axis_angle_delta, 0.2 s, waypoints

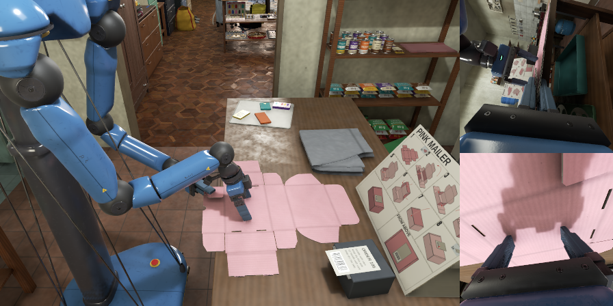R 517 -30 820, 34 1 -94, 0 100 1, 94. L 390 48 807, 75 -66 0, 0 -1 -100, 11. Base. Camera 504 -820 1571, -4 83 -56, 100 3 -2

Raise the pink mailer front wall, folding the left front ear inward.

right position: 0.0 -0.9 1.6; rotation: 0.46 0.34 -0.82 12.2
left position: 0.1 0.0 0.0; rotation: 0.15 0.99 0.00 2.1; gripper: 0.0
base: 0.0 0.0 0.0
